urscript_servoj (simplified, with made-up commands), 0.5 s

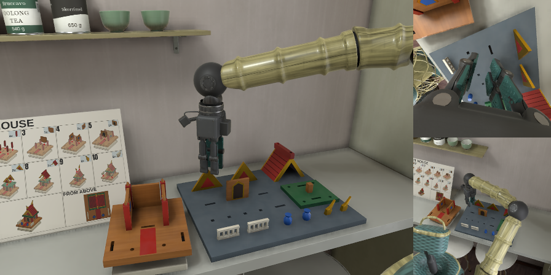R joints 130 14 63 92 -51 -77 8, 713 89 163, 0 0 -100, 82 -57 0, 27. Torso joints 534. Camera -17 289 535, 90 -23 -36, -25 -97 -2
servoj([2.2657, 0.2520, 1.0959, 1.6003, -0.8890, -1.3394, 0.1382])
rq_move(194)
set_torso([0.534])

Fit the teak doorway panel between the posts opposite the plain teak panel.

servoj([2.1973, 0.3493, 1.1320, 1.6231, -0.9833, -1.3745, -0.2473])
